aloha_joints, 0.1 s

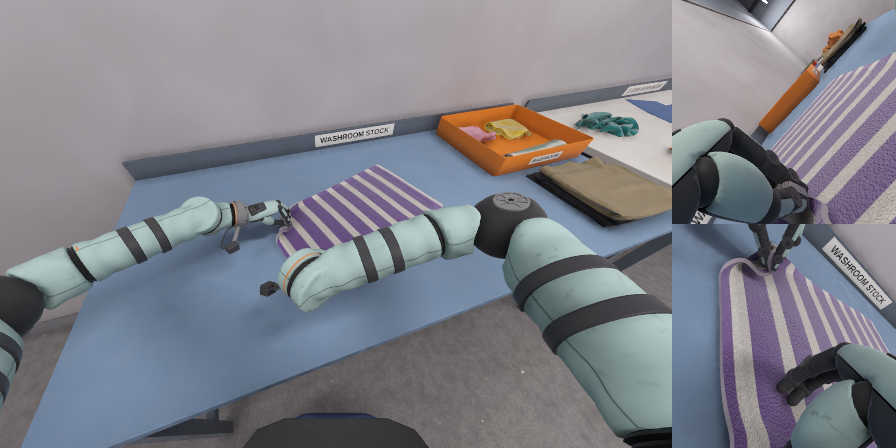R joints 94 24 -88 108 80 -113 151, 456 44 814, 2 0 -100, 99 -10 2, 54, tips 12 6 104, 17 73 106, 3 72 105. L joints 62 60 -60 88 137 -24 -56, 611 136 837, 27 -43 -86, -45 74 -51, 0, tips 14 -35 105, 19 -42 105, 3 -40 106. Torso joints 177. Base. Head 0 36. Camera 191 1 1292, 67 0 -74, 0 -100 0
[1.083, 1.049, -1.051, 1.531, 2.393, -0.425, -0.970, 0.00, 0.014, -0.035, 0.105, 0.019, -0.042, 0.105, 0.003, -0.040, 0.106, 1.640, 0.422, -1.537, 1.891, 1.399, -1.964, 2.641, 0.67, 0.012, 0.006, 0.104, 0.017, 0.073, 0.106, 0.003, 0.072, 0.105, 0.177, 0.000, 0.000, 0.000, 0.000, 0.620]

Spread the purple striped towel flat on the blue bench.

[1.085, 1.056, -1.058, 1.545, 2.384, -0.413, -0.962, 0.00, 0.019, -0.073, 0.080, 0.013, -0.015, 0.088, 0.004, -0.027, 0.097, 1.639, 0.418, -1.543, 1.900, 1.401, -1.971, 2.656, 0.58, 0.012, 0.011, 0.104, 0.017, 0.072, 0.106, 0.003, 0.067, 0.105, 0.177, 0.000, 0.000, 0.000, 0.000, 0.618]
